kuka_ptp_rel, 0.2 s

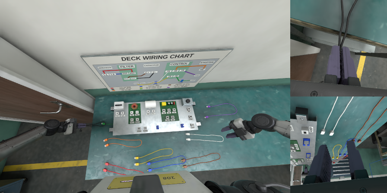R joints 11 104 -64 116 121 -48 54, 193 -484 156, -21 45 -87, -90 -43 0, 28. L joints 43 79 -99 92 143 -37 -120, 301 446 27, 7 -63 -77, -99 -11 -1, 3. Torso joints 525. Base. Head -4 69. Camera 216 -4 768, 36 -2 -93, -6 -100 0

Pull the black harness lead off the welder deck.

L: PTP_REL {A1 -1.84, A2 1.07, A3 1.23, A4 -2.36, A5 3.33, A6 -1.80, A7 -3.52}
L: GRIP(0.0)
